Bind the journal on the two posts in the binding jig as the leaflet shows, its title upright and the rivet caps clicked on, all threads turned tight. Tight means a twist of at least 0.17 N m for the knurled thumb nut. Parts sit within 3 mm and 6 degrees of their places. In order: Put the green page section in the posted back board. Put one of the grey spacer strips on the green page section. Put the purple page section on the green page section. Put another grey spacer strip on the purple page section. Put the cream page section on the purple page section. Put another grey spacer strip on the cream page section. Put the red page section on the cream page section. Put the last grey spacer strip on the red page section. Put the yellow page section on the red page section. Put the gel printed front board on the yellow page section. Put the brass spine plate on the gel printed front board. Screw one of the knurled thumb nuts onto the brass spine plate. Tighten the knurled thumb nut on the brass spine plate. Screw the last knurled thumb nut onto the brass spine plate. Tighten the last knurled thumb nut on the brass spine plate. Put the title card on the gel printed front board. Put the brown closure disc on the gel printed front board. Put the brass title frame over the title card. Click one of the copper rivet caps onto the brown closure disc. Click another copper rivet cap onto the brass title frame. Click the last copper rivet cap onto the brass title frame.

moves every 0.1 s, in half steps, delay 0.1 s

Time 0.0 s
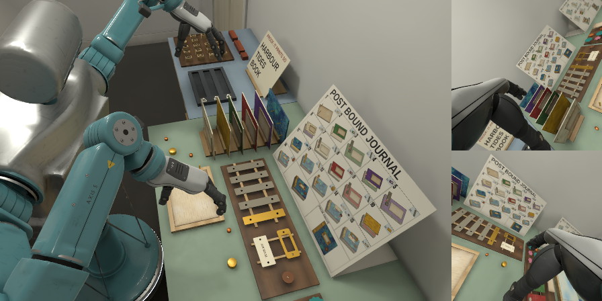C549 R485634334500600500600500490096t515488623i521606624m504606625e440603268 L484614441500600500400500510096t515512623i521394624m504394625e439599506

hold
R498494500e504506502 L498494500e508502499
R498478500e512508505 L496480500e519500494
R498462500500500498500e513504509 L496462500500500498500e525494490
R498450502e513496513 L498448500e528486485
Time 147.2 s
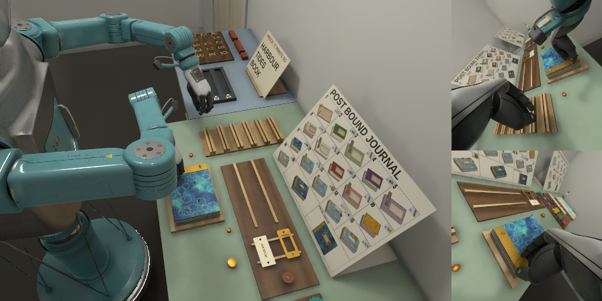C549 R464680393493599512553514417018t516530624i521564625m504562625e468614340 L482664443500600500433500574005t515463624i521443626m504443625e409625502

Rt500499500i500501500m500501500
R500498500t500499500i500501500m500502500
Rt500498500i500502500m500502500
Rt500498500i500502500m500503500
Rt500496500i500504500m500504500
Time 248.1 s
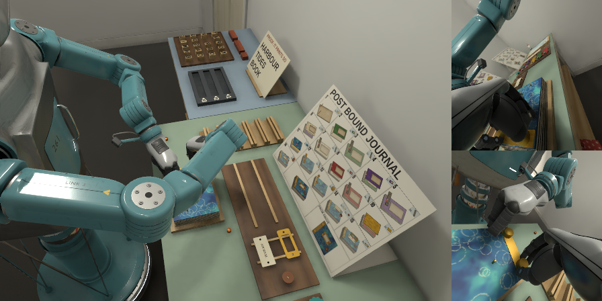C549 R483681398498600502431498572015t514530624i521561626m504560625e467622323 L464682383518597482432525569000t521456580i519459621m506456575e415652477

R503498499500542500500 Li500504498
R503498499501548498500
R503498499501550498500e496486454 Li500505498
R504498500500550500500
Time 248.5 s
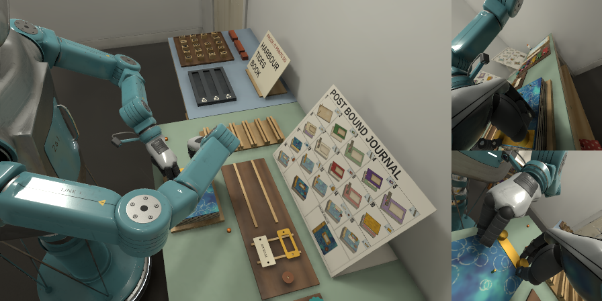C549 R483681398499600502460498592015t515530624i521560625m504560625e467621314 L464682383517597482432525569000t521456580i519460621m506456575e415652477

R504498500502544501500
R504498500503526499500
hold
Li501503498
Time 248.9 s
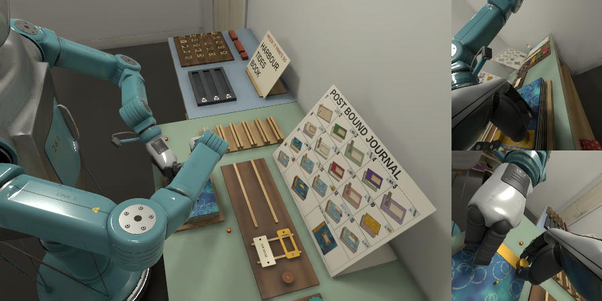C549 R483681398499600503475497597015t515530624i521560625m504560625e466619309 L464682383517597482432525569000t521456580i519460621m506456575e415652477

hold
R504498500498506499500 Li500502499
R504498500498522499500 Li500503499
R505498498500536500500e499474484 Li499500500
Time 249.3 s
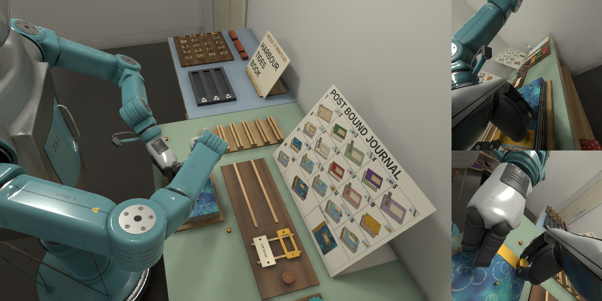C549 R483681398499600503484497599015t515530624i521560625m504560625e466618309 L464682383517597482432525569000t521456580i519462620m506456575e415652477

R505498498500542500500
R505498498501542498500
R505498498501542498500 Li499499500
R505498498500542500500
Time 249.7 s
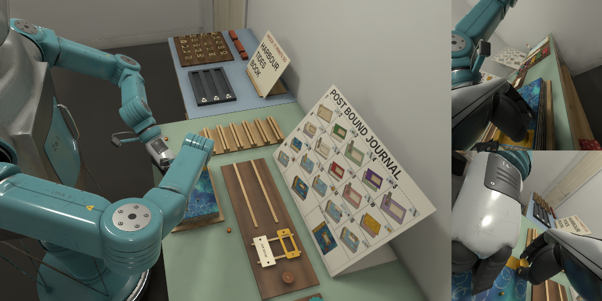C549 R483681398500600503509497600015t515530624i521560625m504560625e466613306 L464683383517597482432525569000t521456580i519461620m506456575e415652477

R504498497498542499500 Li499498501
R504498497498538499500
R505498498500524500500 Li499499501
Rt508524491i499484493m500490495
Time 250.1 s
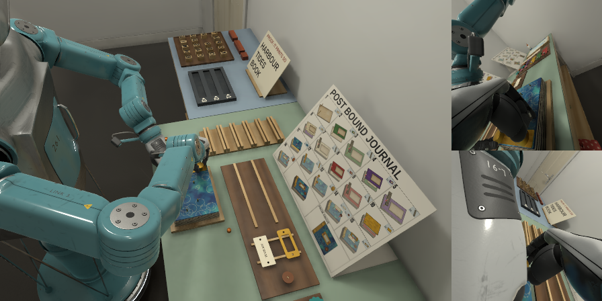C549 R483681398500600503532497595015t514530624i521560625m504560626e465612305 L464683383517597482432525569000t521456580i519461620m506456575e415652477

hold
Li499498501
hold
Rt505515496i499490497m501495498 Li499497501
Rt501502500i500498500m500499500
Rt500499500i500501500m500501500 Li498496502
Rt500499500i499501500m500501500 Li498496502
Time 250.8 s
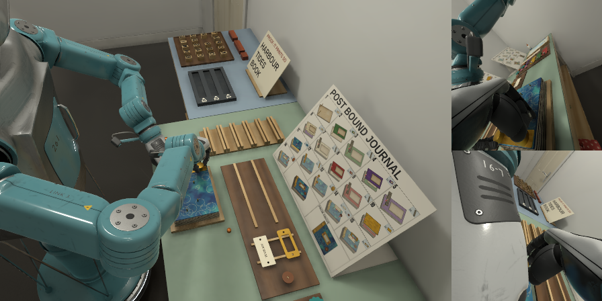C549 R483681398500600503533497594017t514529624i522561626m503561626e465612305 L464683383517597482432525569000t521456580i519461620m506456575e415652477

Rt500498499i499502499m500502499
R504500497t500498500i500502500m500503500
Rt500494500i500507499m500508500 Li498495502
Rt501495500i499507499m501507500 Li498494502
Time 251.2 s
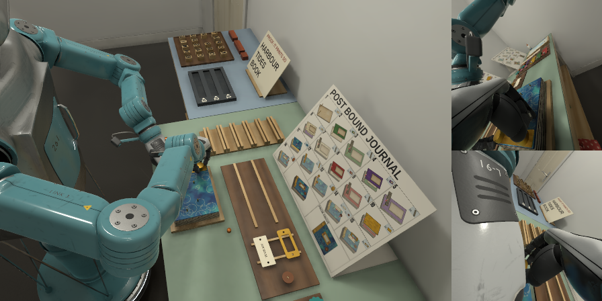C549 R483681398501600503534497594022t514527624i522564626m503563625e465612305 L463682383517597482432525569000t521456580i519461621m506456575e415652477

Rt501498500i499506500 Li498493502
Ri499502500m501502500
hold
Ri500499500 Li498494503
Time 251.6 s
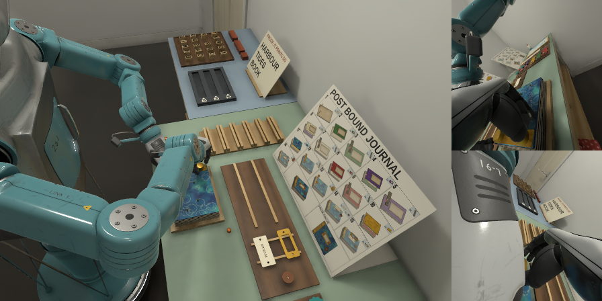C549 R483681398501600503534497594031t515524624i521570625m504569625e465612305 L463683383517597482432525569000t521456580i519460621m506456575e415652477

Li498494503
hold
Li498496502
hold
R502500501493484501500 Li499497502
R501498503479458501500 Li499498501
R502496505471438504500
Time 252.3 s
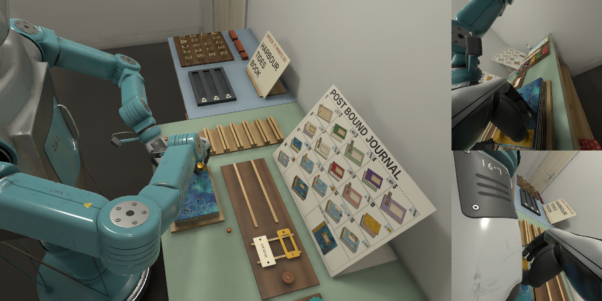C549 R483681397500600496521504598031t515524624i521570625m504570625e466609308 L464683383517597482432525569000t521456580i519461621m506456575e415652477

R499496506477422502500e511518552 Li499498501
R498496504490410502500
R498500499497402501500
R500500500500396500500 Li499498501
